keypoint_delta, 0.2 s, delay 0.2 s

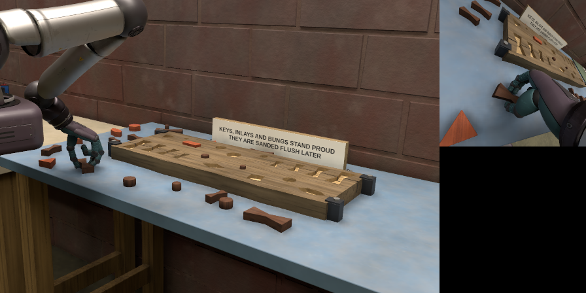R -379 425 1320, 0 100 0, 87 0 49, 26, tips 15 26 124, 23 66 126, 7 67 125, -10 40 66, -21 39 60. Base. Camera 444, 1 27 96, 100 -3 0

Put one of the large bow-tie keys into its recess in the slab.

R500501500508500504491500495t500505500i500494500m500495500r500500500l500500500 B500500500
